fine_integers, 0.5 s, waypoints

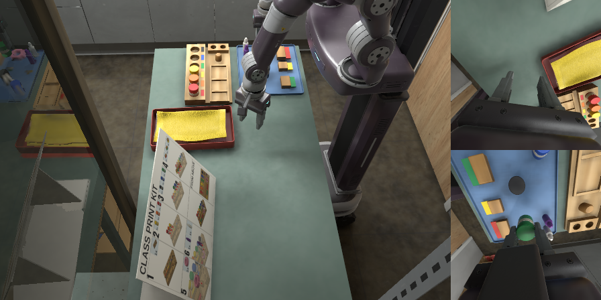R 263 -222 121, 1 0 -100, 100 -7 1, 36. L 378 222 171, -1 0 -100, 78 -63 -1, 50. Base. Camera 539 1010 1120, -6 -58 -81, -99 10 0
26331,-22173,12062,22904,21439,105,3600,37791,22186,17065,-28331,-13459,104,5047,0,0,0

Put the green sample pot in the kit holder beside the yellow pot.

46026,-20705,13094,22939,21486,195,3112,37869,22180,17042,-28331,-13457,120,5047,10,7,2
